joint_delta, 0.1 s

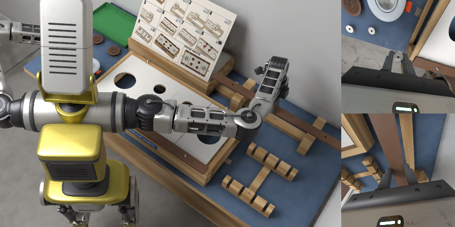R joints 89 102 -91 76 -100 90 -77, 240 -691 1004, -10 -15 -98, 79 -61 1, 35. L joints 106 27 -112 109 -81 71 46, 391 75 985, 0 0 -100, -53 -85 0, 25. Torso joints 462. Base. Camera -663 -250 2208, 58 -3 -81, -1 -100 3

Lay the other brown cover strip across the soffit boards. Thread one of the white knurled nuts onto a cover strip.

R508593498652501519557465 L528467522527528510638485 T498 B500500500
